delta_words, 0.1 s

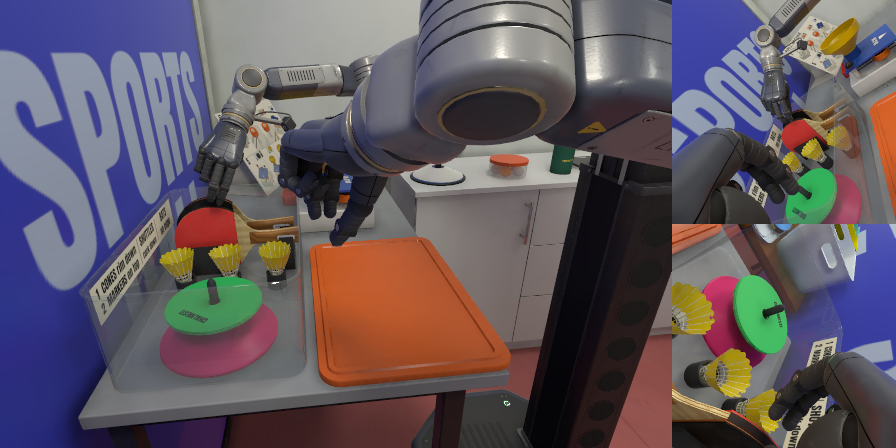R -246 256 744, -42 91 -4, 9 0 -100, 19, tips 15 30 125, 24 64 125, 6 64 125, -10 40 66, -21 39 60. L -10 154 359, -24 93 29, 38 37 -85, 23, tips 15 -28 125, 23 -66 126, 6 -67 125, -10 -40 66, -21 -39 60. Base. Camera 435, -1 40 91, 100 3 0

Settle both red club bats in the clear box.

R down 5 away 1 open 1t500499500m500500500l500500500 L right 0 open 1t500500500i500500500m500500500r500500500l500500500 B500500500
